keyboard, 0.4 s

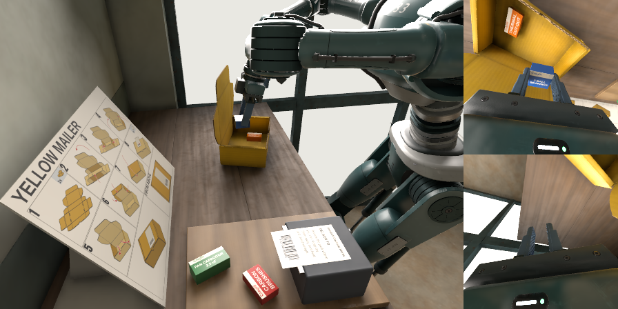R 107 343 1033, -7 99 9, -82 -1 -58, 24. L 26 353 765, -23 97 -3, 11 0 -99, 41. Base. Camera 1296, -1 53 85, 100 3 0

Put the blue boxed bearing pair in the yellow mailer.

L> a9 f20 w78 e13 x5
